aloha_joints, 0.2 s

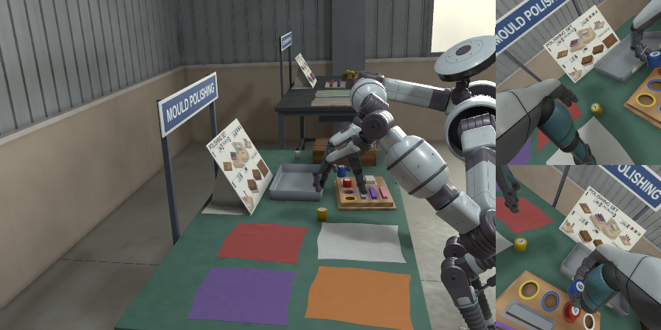R joints 138 -4 -88 105 65 -89 91, 558 339 121, 0 -1 -100, 95 31 0, 26, tips 21 34 153, 30 82 155, 5 80 154. L joints 17 63 59 121 77 -98 7, 490 610 146, 0 0 -100, -100 0 0, 119, tips 21 14 152, 30 -130 154, 6 -130 154. Torso joints 292. Base. Camera 111 2077 733, 41 -85 -31, -91 -42 -6
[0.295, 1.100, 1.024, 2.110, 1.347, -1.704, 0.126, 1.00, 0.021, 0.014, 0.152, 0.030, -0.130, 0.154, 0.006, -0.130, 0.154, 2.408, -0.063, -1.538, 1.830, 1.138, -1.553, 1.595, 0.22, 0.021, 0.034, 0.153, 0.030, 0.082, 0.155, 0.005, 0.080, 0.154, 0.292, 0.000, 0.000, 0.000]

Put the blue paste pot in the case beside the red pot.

[0.299, 1.105, 1.027, 2.109, 1.352, -1.706, 0.129, 1.00, 0.021, 0.013, 0.152, 0.030, -0.130, 0.154, 0.006, -0.130, 0.154, 2.405, -0.116, -1.546, 1.832, 1.138, -1.569, 1.641, 0.10, 0.023, 0.046, 0.150, 0.029, 0.072, 0.152, 0.005, 0.077, 0.153, 0.289, 0.000, 0.000, 0.000]
